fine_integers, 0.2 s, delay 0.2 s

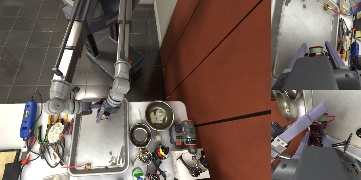R 579 -558 99, 36 60 -72, -61 -43 -67, 36. L 632 -604 88, 6 -64 -77, -43 -71 56, 60. Camera 787 -590 768, -21 31 -93, 73 68 6
57890,-55838,9912,-21617,9747,-1142,3635,63181,-60404,8767,24077,-5118,2709,6000

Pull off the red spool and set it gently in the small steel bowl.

57877,-55854,9963,-21611,9745,-1143,19,63057,-60455,8582,24202,-5116,2619,2000
